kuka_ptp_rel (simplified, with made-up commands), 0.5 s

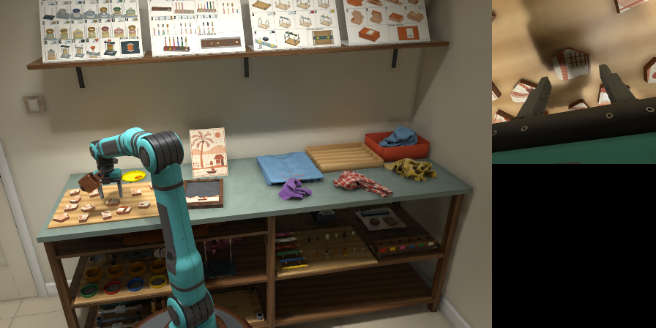R joints -70 3 108 0 70 -145, 272 567 58, 0 -1 -100, 57 -82 1, 72. Base. Camera -784 -725 905, 79 45 -42, 48 -88 -3

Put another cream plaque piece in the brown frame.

PTP_REL {A1 -0.12, A2 0.67, A3 1.72, A4 0.00, A5 -2.38, A6 0.13}
